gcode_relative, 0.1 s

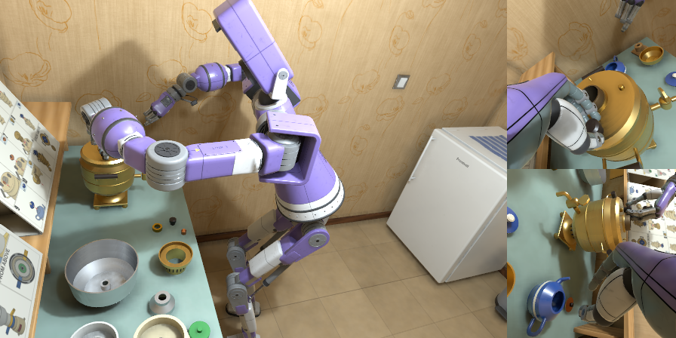R 511 -309 202, 63 -17 -76, 26 97 -1, 14, tips 15 26 124, 15 67 125, 6 44 75, -10 41 66. L 589 20 246, 0 0 -100, -38 93 0, 17, tips 16 -30 124, 24 -62 125, 6 -62 125, -10 -43 56. Base. Camera 267 1000 909, -14 -82 -56, -99 6 16

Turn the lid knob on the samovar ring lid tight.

T2 G91 G1 X0.0 Y0.0 Z0.0 A0.0 B0.0 C0.0 S2.1
T2 M100 (thumb) -1.2 1.7 0.6
T2 M100 (middle) 0.2 -1.1 0.8
T2 M100 (ring) 0.0 -1.4 -1.1
